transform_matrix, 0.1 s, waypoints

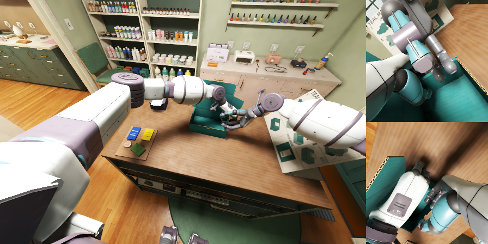R 640 -95 132, 2 94 -34, -1 -34 -94, 46, tips 22 23 153, 30 93 155, 6 84 153. L 712 -129 37, 7 0 -100, -3 100 0, 4, tips 21 -48 151, 29 -71 153, 6 -73 153. Base. Head 14 49. Camera 110 20 660, 64 16 -75, 25 -97 0
right matrix: 1.000 -0.013 0.024 0.640 -0.027 -0.338 0.941 -0.095 -0.005 -0.941 -0.338 0.132; gripper: 0.046; thumb: 0.022 0.023 0.153; index: 0.030 0.093 0.155; middle: 0.006 0.084 0.153
left matrix: -0.997 -0.030 0.074 0.712 -0.030 1.000 -0.002 -0.129 -0.074 -0.005 -0.997 0.037; gripper: 0.004; thumb: 0.021 -0.048 0.151; index: 0.029 -0.071 0.153; middle: 0.006 -0.073 0.153
base: 0.000 0.000 0.000
head: 0.251 0.848

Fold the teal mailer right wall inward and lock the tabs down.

right matrix: 1.000 -0.005 0.020 0.638 -0.020 -0.312 0.950 -0.094 0.001 -0.950 -0.312 0.122; gripper: 0.062; index: 0.030 0.094 0.154; middle: 0.006 0.118 0.155
left matrix: -0.997 -0.028 0.076 0.712 -0.028 1.000 0.001 -0.129 -0.076 -0.002 -0.997 0.038; gripper: 0.000; thumb: 0.024 -0.073 0.141; index: 0.029 -0.054 0.146; middle: 0.006 -0.064 0.149
head: 0.249 0.846
